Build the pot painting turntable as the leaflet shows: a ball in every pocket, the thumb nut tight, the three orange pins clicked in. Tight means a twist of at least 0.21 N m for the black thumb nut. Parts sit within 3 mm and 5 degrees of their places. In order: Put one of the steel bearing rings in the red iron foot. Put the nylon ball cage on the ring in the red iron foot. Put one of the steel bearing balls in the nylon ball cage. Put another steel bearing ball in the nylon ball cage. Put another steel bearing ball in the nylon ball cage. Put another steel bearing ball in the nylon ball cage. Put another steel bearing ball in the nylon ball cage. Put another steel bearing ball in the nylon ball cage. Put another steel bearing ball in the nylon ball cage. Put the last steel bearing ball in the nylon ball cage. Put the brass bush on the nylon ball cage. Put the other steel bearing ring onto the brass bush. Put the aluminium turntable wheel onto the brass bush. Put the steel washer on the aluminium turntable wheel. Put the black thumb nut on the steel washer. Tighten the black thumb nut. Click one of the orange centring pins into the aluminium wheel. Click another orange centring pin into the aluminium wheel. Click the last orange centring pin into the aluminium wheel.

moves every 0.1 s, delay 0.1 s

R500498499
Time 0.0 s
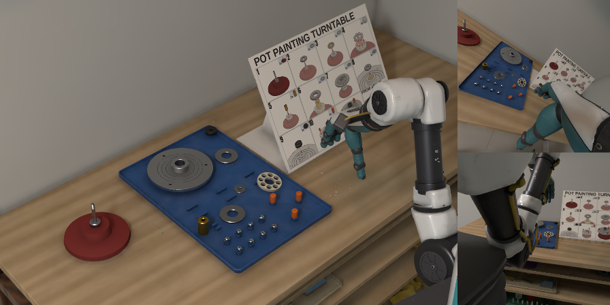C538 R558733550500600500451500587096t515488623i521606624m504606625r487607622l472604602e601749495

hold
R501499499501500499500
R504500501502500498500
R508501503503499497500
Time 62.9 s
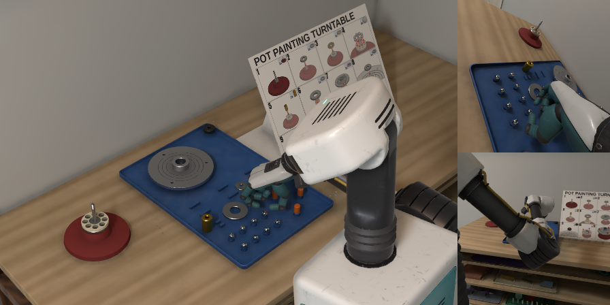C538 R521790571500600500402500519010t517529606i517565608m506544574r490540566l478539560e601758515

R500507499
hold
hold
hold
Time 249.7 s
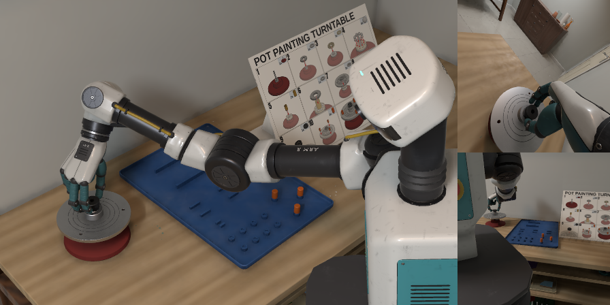C538 R428767555500600500455500411032t515523624i523570625m506571625r490541566l479539559e504727540

R501498498500502500500i500495500m500495500
R502498498500503500500t500499500i500498500m500499500
R502498498500505500500t501506499i500498500m500497499l500500499
R501499499500515500500t502516496i499495498m500493497r500500497l500500498
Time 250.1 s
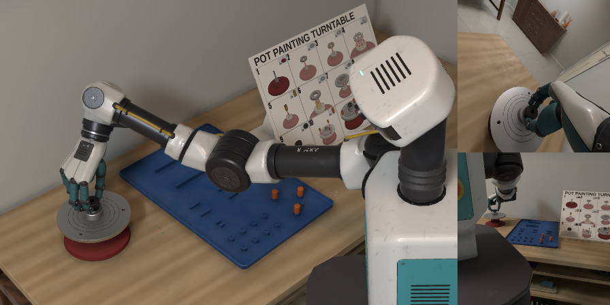C538 R428767555500600500453500412028t515524624i523566625m506567626r490540566l479539560e505729540

R501498499500527500500t502521494i499492497m500491496l501500497
R502498499500535500500t502519495r500500497
R502498499500542501500t502520494i499492498m500491496r500500497l501501497
R501498498500550500500r500500497
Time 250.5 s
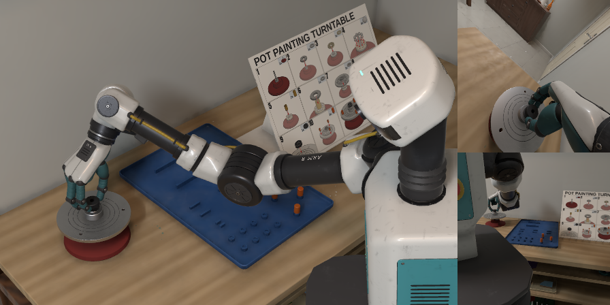C538 R428767555500600500425500434024t514527624i524565625m506567625r490540563l479539557e514743540

R501498498500557500500l500500498
R501498498500560500500m499490496r500500497l500500498
R501498498500562500500
R501498499501562500500r500501497l500501498
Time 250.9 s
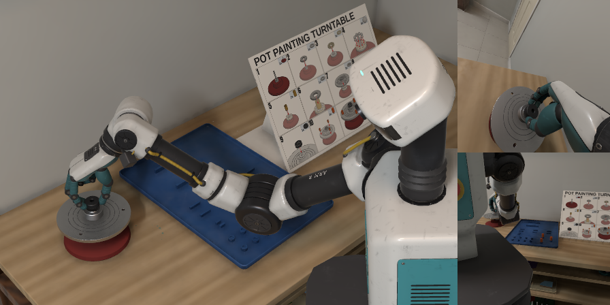C538 R428767555500600500400500504024t514528623i524566625m506567625r490540559l479540554e519754529

R501498499501563500500
R501498499501563499500
R501498499501562499500t503518495i498490497r499501499l500501499
R501498499501563499500
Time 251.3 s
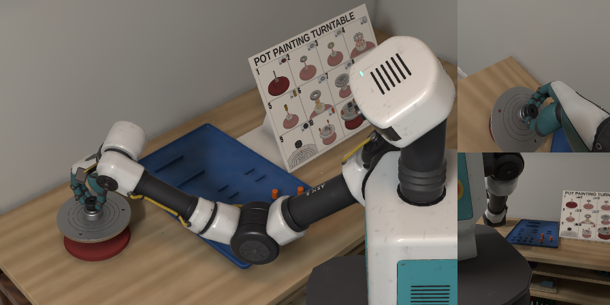C538 R428767555499600499436500577024t515528623i524566625m506567625r490541557l479540552e512752514

R502498499501559499500
R502497499500551499500i499490497r500501499l500501499
R502497498500544499500
R502497498500535500500
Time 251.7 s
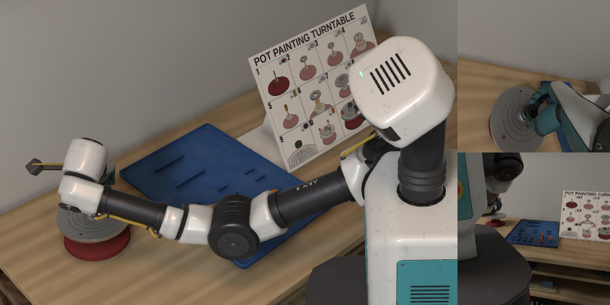C538 R428767555500600500505500600024t516528624i524566625m505566625r490542556l478542551e501737510

R502497498501521500500
hold
hold
hold
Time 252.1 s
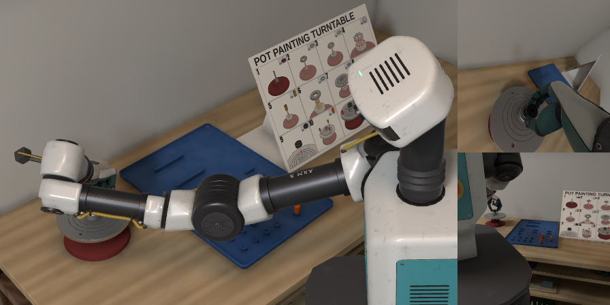C538 R428767555500600501531499595023t516528624i524566625m505566625r490542556l478542551e498730510

R502498499499498500500t500511497i499494498m500495498
R502498499499497500500t500502500i500499500m500499500
R502498499500496500500t500498500i500502500m500502500
R502498498500493500500t500497500i500503500m500503500
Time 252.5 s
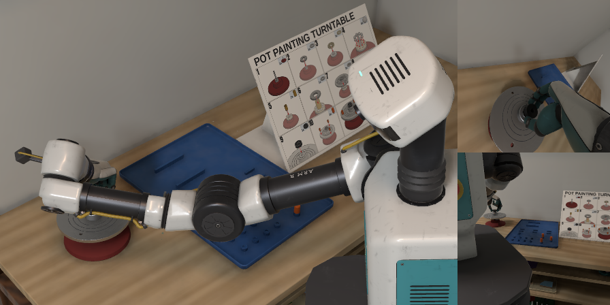C538 R428767555500600500528500596027t517525624i524568625m505567625r490542556l478542551e498731510

R501499498500480500500
R501499499500466500500
R501499499500455500500
R501498499500448500500
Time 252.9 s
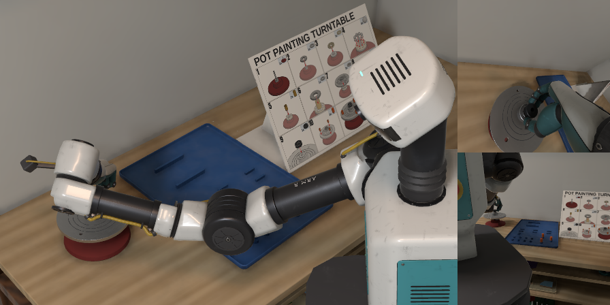C538 R428767555500600500490500599030t517524624i524570625m505569625r490542556l478542551e505743510

R501498499500442500500
R501498500500439501500
R501498500500437501500
R501498499500437500500
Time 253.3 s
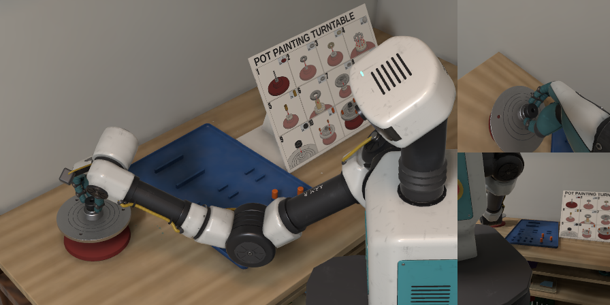C538 R428767555500600500415500553031t517524624i524570625m505569625r490542556l478542551e515754518

R501497499500438500500
R501498499500438500500t499499500m500501500r500500503l500498503
R501498499499438500500i500501500
R501498499499438500500r500500503l501499503
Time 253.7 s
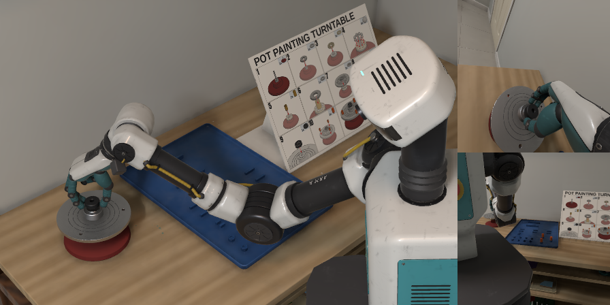C538 R428767555501600501404501473032t516523624i524570625m505570625r490542559l478540553e518751534

R501497499499442500500m501501500r500500503l501499504
R501497499499452500500t499499500r500498505l501499504
R501497499499460500500r500498505l500499504
R501497500499466500500l500499502
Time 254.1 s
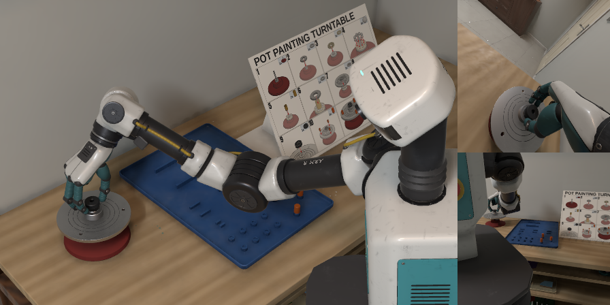C538 R428767555500600501434501425033t515523624i524571625m506571625r490541563l479539557e510737540

R502497499499472500500r500500502l500500502
R502497498500483500500r500500502
hold
hold
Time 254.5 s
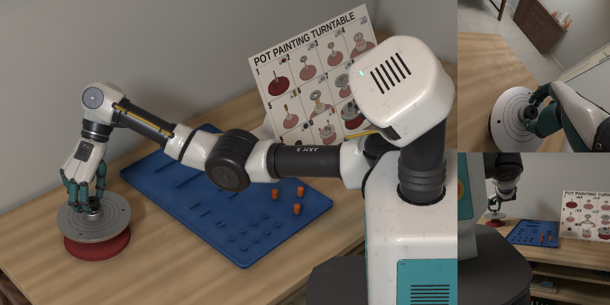C538 R428767555500600500456500410033t515522624i524571625m506571625r490540566l478539559e504727540

hold
R501498499500501500500t500504500i499496500m500496500
R501498498500502500500
R502498498500504500500
R502498498500507500500t500498500i500496500m500496500
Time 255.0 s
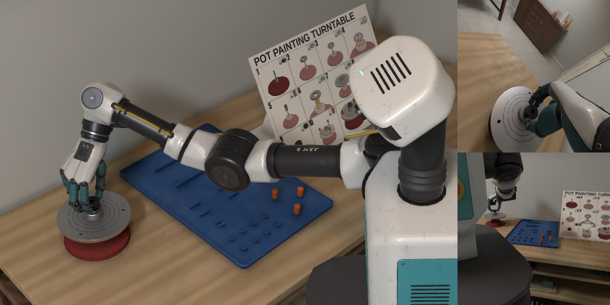C538 R428767555500600500454500411028t515524624i523567625m506568625r490540566l478539559e505728540

R501498499500518500500t501507499i500498500m500498500r500500499
R501498499500529501500t502516496i499494498m500494498r500500497l501500497
R502498499500536501500t503524493i499492497m499492496
R502498499500543500500r500500497
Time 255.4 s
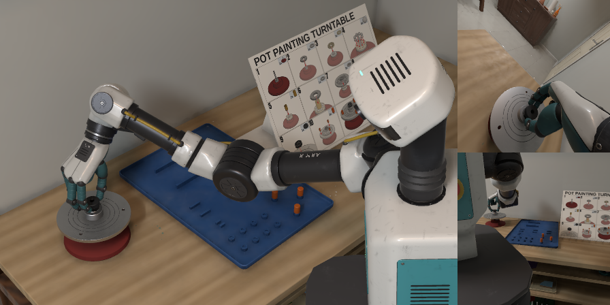C538 R428767555500600500432500427025t514526624i523566625m507566625r490540564l479539558e512740541

R501498498500551500500t503521494i499491497m499490496r500500497l501501498
R501498498500558500500t502515496i499492498m500492497l501501498
R501498498500560501500t503517495i499491498m500491497r500500497l500500498
R501498499500562500500t503520495i499490498m500489497r500500497l500500498
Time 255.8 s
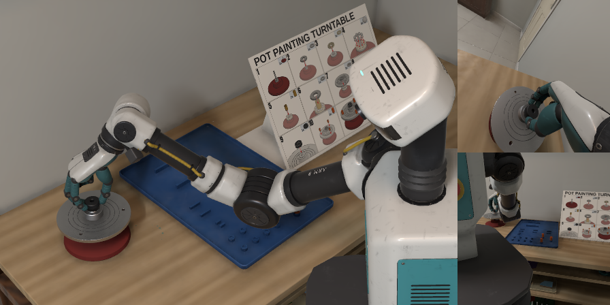C538 R428767555500600500400500498025t514527624i524566625m506567625r490540561l479540555e519753532

R501498499500562500500t504521494m500489496l500500498
R501498499500562499500i498489497r500501497l500501498
R501498499501562499500m499488496l500501498
R501498499501563499500t503520494
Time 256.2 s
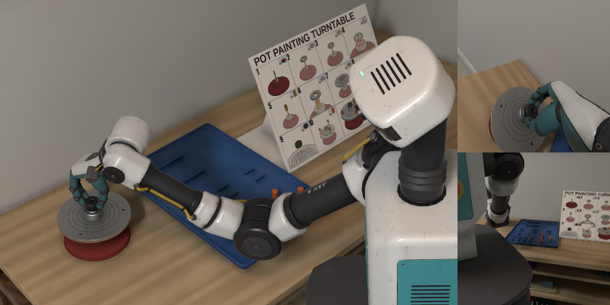C538 R428767555499600499424500565024t515528624i524566625m507567625r490541558l479540553e514754516

R501498498501563499500
R502498498501557499500r499501499l500501499
R502498498501550499500
R502498499500543499500
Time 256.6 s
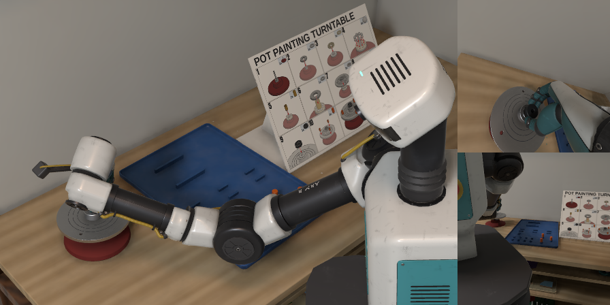C538 R427767555499600500494500600024t516527624i524566625m506567625r490541557l478541551e503741510

R502498499500533499500r500502499
R503498498500518499500
Rt501518495i498490497m500490496
Rt501520494i498489497m500489496
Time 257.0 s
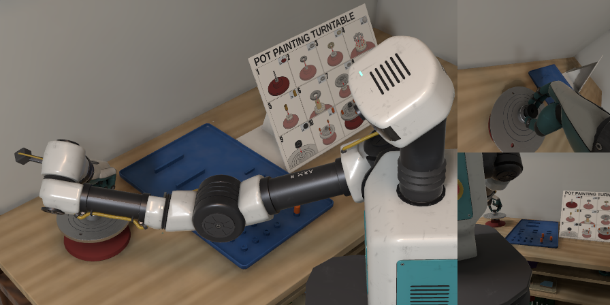C538 R428767555500600501531499595024t516527624i524566625m506566625r490543556l478542551e498730510

hold
R502498499500500500500
Rt500521494
hold
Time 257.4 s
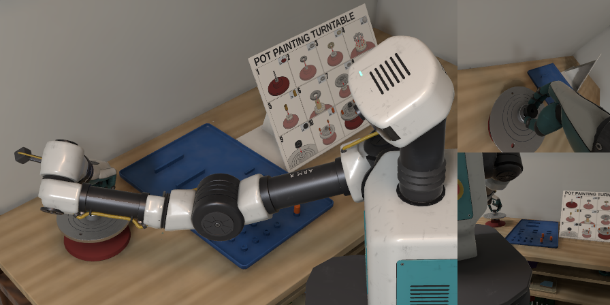C538 R428767555500600501531499595024t516527624i523566625m506566625r490543556l478542551e498730510

hold
R502498498500498500500t500518495i499490497m500491497
R502498498499497500500t500508498i500496499m500496499
R502498498499495500500t500499500i500501500m500501500
R501498499499492500500t500497500i500503500m500503500
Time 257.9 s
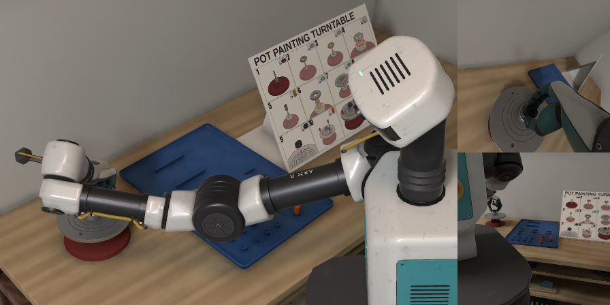C538 R428767555500600500527500596027t517526624i524568625m507568625r490543556l478542551e498731510

R501499499500480500500t500496500i499503500m500503500
R501499499500466500500
R502499499500456500500
R501498499500447500500
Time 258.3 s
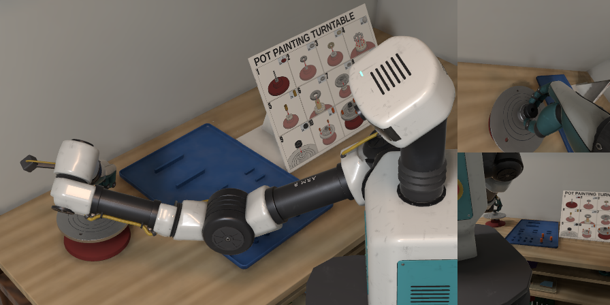C538 R428767555500600499490501599033t516523624i523570625m507570625r490543556l478542551e505743510

R501498499501442500500
R501498499501438501500
R501497499500438501500m500501500
R501497499500438500500
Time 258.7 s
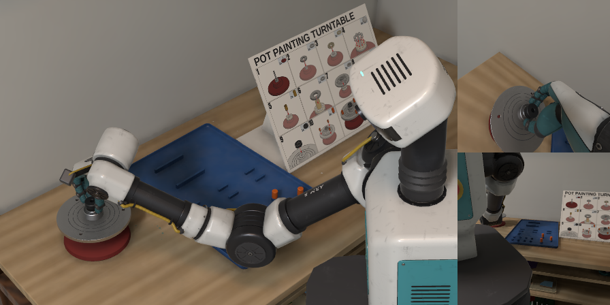C538 R428767555500600500421500562033t516522624i523571625m507570626r490543556l478542551e515755518

R501498499500438500500t499500500r500498502l500499502
R501499499500438500500r500498503l501498503
R501498499499438500500r500497504l501498505
R501497500499439500500i501500500r500499506l500499504
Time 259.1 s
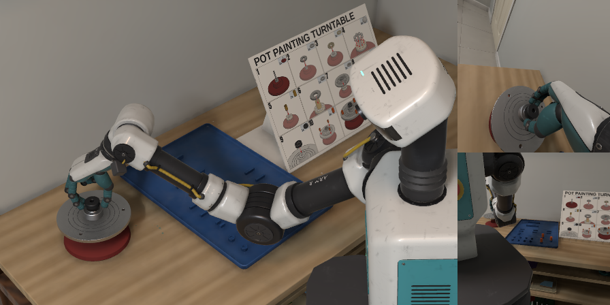C538 R428767555500600502401501483034t515522624i523571625m507571626r490541559l478540554e518752534

R501497499498442500500
R501497499498452500500r500500503l500500502
R501497499499461500500r500500502
R501497500500467500500r500500502l501500502
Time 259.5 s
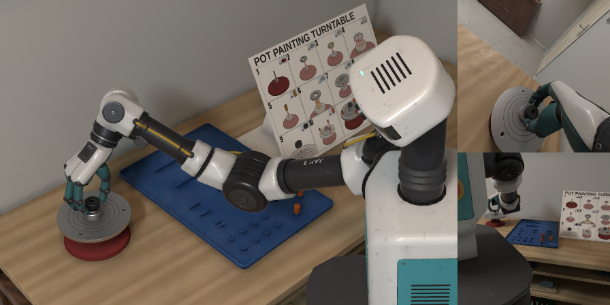C538 R428767555500600501433500425034t515522624i524571625m507571626r490540563l478540557e510737541

R501497499500471500500r500500502
R502497498500483500500r500500502l500500502
hold
R502498498500499500500
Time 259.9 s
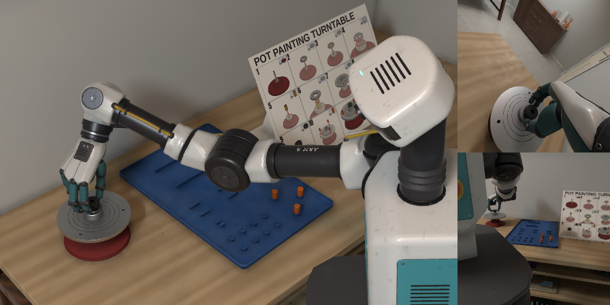C538 R428767555500600500455500411034t515522624i524571625m507571626r490540566l478540559e504727540

Rl501499501
hold
Rt500502500i500497500m500497500
R501498499500501500500t500505500i500495500m500494500
R502498499500502500500i500495500
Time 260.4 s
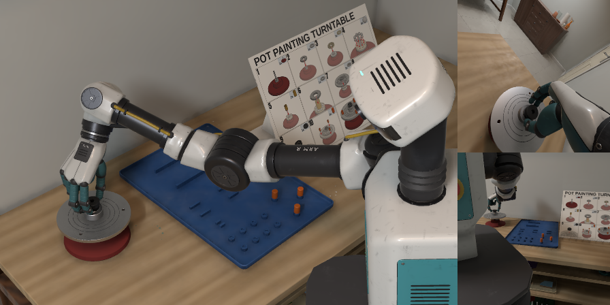C538 R428767555500600500455500410031t515523624i524569626m507570626r490540566l479539560e504726540

R502497499500503500500t500501500i500499500m500499500
R502498498500505501500t500507498i499497499m499497498r500500499l500500499
R501498499500514500500t501516496i499493498m499493497r500500497l500500497
R502499499500526500500t502523493i498490497m499490496l501500497
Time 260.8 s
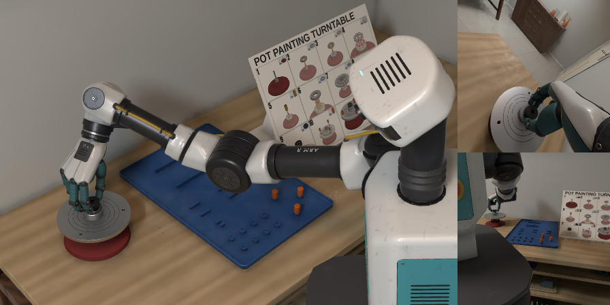C538 R428767555500600500448500415025t515525624i524565625m506566625r490540565l479539559e507731540

R502498499500534500500r500500497
R501498498500541501500t503522493i498489497m500489496r500500497l501501497
R501498498500549500500t503521494
R501498498500556500500r500500497
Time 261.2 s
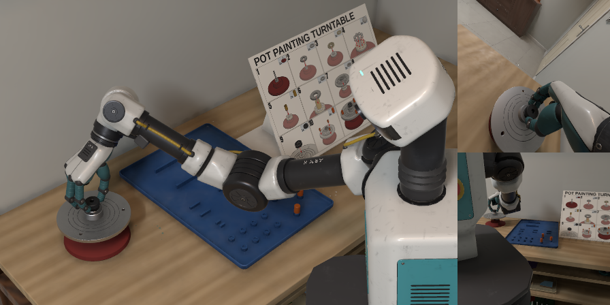C538 R428767555500600500411500453024t514527624i523565625m506566625r490540561l479540555e516746539

R501498499500560500500r500500497l500500498
R501498499500562500500
R501498499500562500500t504520494i499490497r500501497l500500498
R501498498501562499500
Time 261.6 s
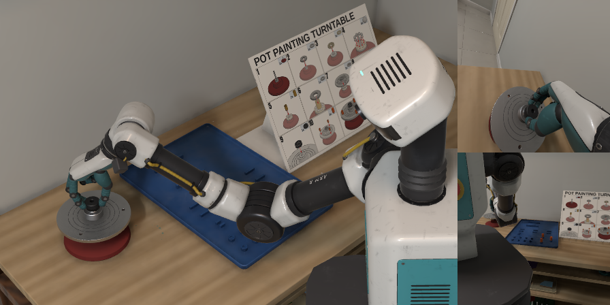C538 R428767555499600499403500523023t514527624i524565625m506566625r490540559l479540553e518755525

R501498498501562499500t503518495m500490497l500501498
R502498498501563499500r499501499
R502498498501563499500l500501499
R501498498501559499500t503517495i498490497r500501499l500501499
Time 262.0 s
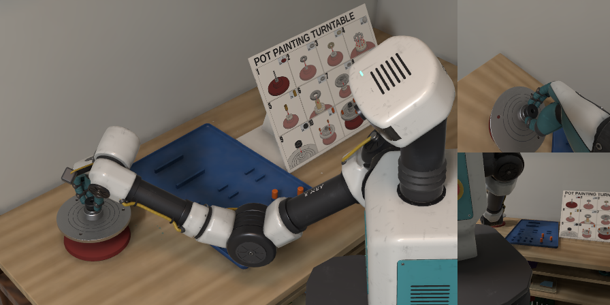C538 R428767555499600499452500588024t515527624i525565625m506567625r490541557l479541551e510750512

R502498498500552499500t502516495r500501499
R502498498500545499500i498491497m499491496r500502499
R502498498500536499500t503516496
R502497498500522499500t502517495i498490497
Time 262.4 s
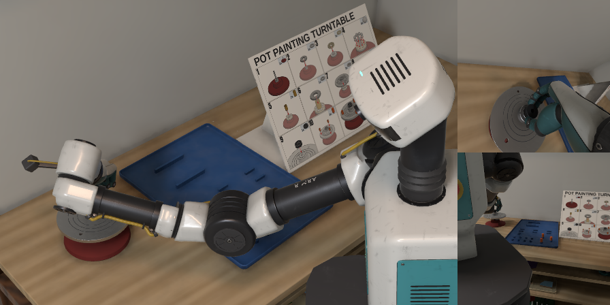C538 R427767555499600500518500598024t515527624i524565625m506566625r490543556l478541551e499734510

Rt503520494i498489497m500490496
Rt502521493i498488496m500489496
hold
Rt501519495i498489497m500490497
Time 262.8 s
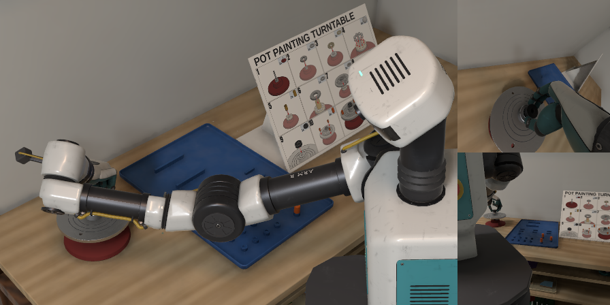C538 R428767555499600500530500595023t516527624i524565625m506566625r490543556l478541551e498731510

R502497498500498499500t501508498i499495499m500496499
R502497498500495499500t500499500i500501500m500501500
R502498498500483500500t500497500i500503500m500502500
R501498498500468500500t500496500i500503500m500503500
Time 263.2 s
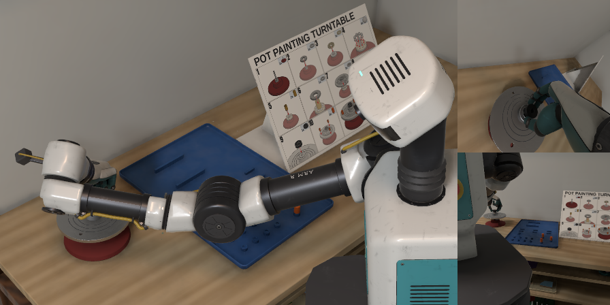C538 R428767555500600500522500598027t517526624i525568625m506568625r490543556l478541551e499734510

R501499499500456500500
R501498499500448500500t500499500
R501499500500442500500
R501498500500438500500m500500499
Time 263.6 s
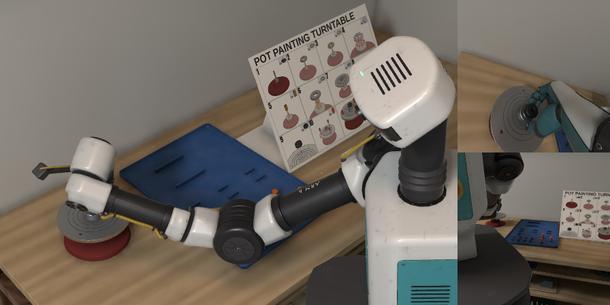C538 R428767555500600500448500585031t517523624i525570626m506570625r490543556l478541551e510750512

R501498499500438500500
R501498499500438500500t499500500i500501500m500501500r500498504l500499503
R501498499500438500500
R501498499500437500500i499501500r500499504
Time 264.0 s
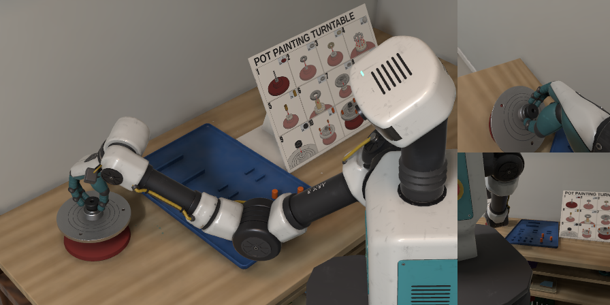C538 R428767555501600501404501528032t516523624i525570626m506570625r490542559l478541553e518755525

R501498499499438500500t499499500r500500504l501499505
R501498499499439500500r500500504l500500503
R501497500499441500500r500500503l500500503
R501497499499449500500r500500502l500500502
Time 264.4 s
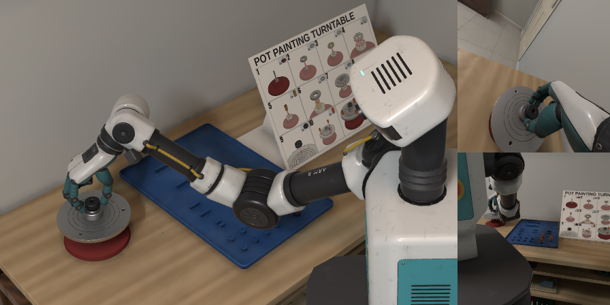C538 R428767555500600502414501450033t515523624i524571626m506571625r490542563l478540557e515745539

R501497499498459500500r500500502
R502498499499467500500
R502497500499470500500r500499501l501500501
R502497499500480500500r500499501
